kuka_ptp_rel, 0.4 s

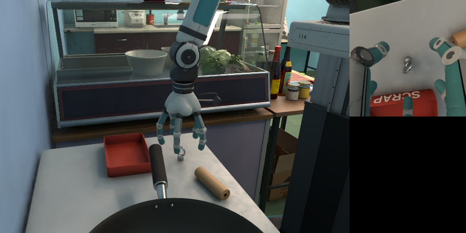R joints 16 53 105 0 21 -26, 534 -131 75, 0 0 -100, 98 18 0, 100, tips 0 -58 152, 62 -20 152, 34 46 152, -34 46 152, -62 -20 152. Torso joints 862. Base. Camera 965 550 480, -47 -79 -38, -86 50 2

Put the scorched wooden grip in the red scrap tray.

GRIP(158.1)
SET_thumb({thumb_x 0.0, thumb_y -15.7, thumb_z -3.4})
SET_index({index_x 20.4, index_y -6.4, index_z -12.2})
SET_middle({middle_x 7.6, middle_y 10.3, middle_z -3.5})
SET_ring({ring_x -7.5, ring_y 10.5, ring_z -3.4})
SET_little({little_x -20.6, little_y -7.1, little_z -12.1})
